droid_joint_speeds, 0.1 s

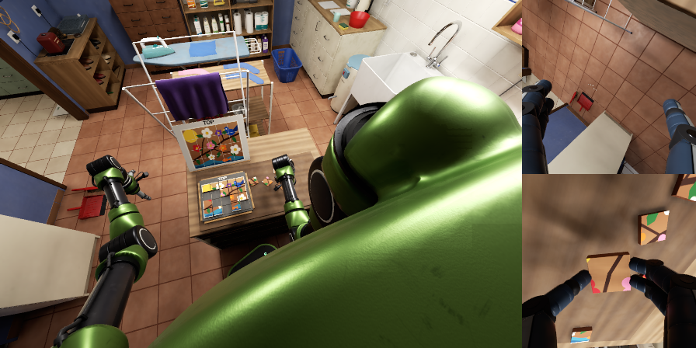R joints 27 -9 98 -20 -107 -34, 351 -396 85, 24 -10 -97, 97 12 23, 43, tips 0 -30 145, 12 31 146, -12 31 146. L joints 0 37 56 0 -104 0, 727 221 214, 48 0 -88, -88 0 -48, 126, tips 0 75 145, 12 -74 147, -12 -74 147. Torso joints 830. Base. Head -37 61. Camera 86 -39 987, 38 -29 -88, -60 -80 0

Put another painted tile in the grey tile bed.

[-0.51, 0.07, -0.08, 1.12, 0.06, 1.89, 0.77, 0.000, 0.000, 0.000, 0.000, 0.000, 0.000, 0.000, 0.000, 0.000, 0.00, 0.01, -0.01, 0.00, 0.01, 0.00, 0.00, 0.000, 0.000, 0.000, 0.000, 0.000, 0.000, 0.000, 0.000, 0.000, 0.000, 0.000, 0.000, 0.00, 0.00, 0.00]
